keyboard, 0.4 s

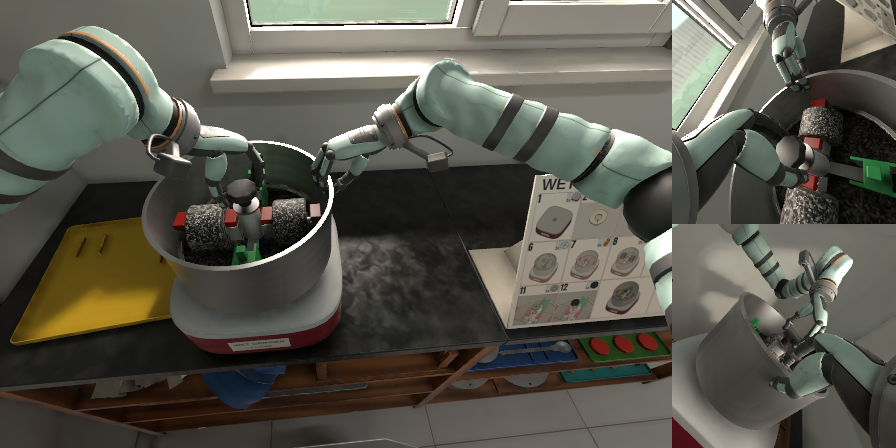R -8 311 348, -37 93 -7, -91 -37 -18, 0, tips 12 31 104, 17 43 104, 4 44 105. L -137 291 321, 0 100 -3, -59 -3 -80, 49, tips 13 -8 105, 18 -70 106, 4 -70 105. Base. Camera 563, 1 75 66, 100 -1 0

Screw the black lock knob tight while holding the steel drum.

L> d1 f1 w1 q51 x1
